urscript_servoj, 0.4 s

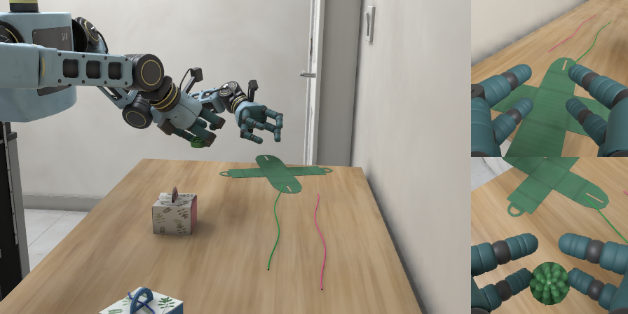R joints 101 70 -106 124 -95 35 -85, 498 -131 971, 47 57 -67, 78 -63 1, 14, tips 19 -16 107, 19 15 107, -19 23 109, -19 -23 109. L joints 27 26 -21 89 -92 49 -145, 611 81 938, 51 -83 -24, -85 -52 0, 32, tips 19 24 131, 19 -24 131, -19 -24 131, -19 25 131. Torso joints 654. Base. Camera 679 -1194 1237, -11 96 -27, 99 12 1
servoj([1.7584, 1.2147, -1.8528, 2.1633, -1.6534, 0.6100, -1.4794]) # right
rq_move(222) # right
set_thumb([0.019, -0.016, 0.107]) # right
set_index([0.019, 0.015, 0.107]) # right
set_middle([-0.019, 0.023, 0.109]) # right
set_ring([-0.019, -0.023, 0.109]) # right
servoj([0.4778, 0.4545, -0.3703, 1.5479, -1.5976, 0.8495, -2.5225]) # left
rq_move(182) # left
set_thumb([0.019, 0.024, 0.131]) # left
set_index([0.019, -0.024, 0.131]) # left
set_middle([-0.019, -0.024, 0.131]) # left
set_ring([-0.019, 0.025, 0.131]) # left
set_torso([0.654])
set_base([0.000, 0.000, 0.0000])

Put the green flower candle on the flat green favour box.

servoj([1.7488, 1.2200, -1.8438, 2.1838, -1.5777, 0.6101, -1.5839]) # right
set_thumb([0.019, -0.017, 0.107]) # right
set_index([0.019, 0.014, 0.107]) # right
set_middle([-0.019, 0.017, 0.106]) # right
set_ring([-0.019, -0.017, 0.106]) # right
servoj([0.4816, 0.4223, -0.3660, 1.5048, -1.5808, 0.8248, -2.5719]) # left
set_ring([-0.019, 0.024, 0.131]) # left
set_base([0.000, 0.000, -0.0001])
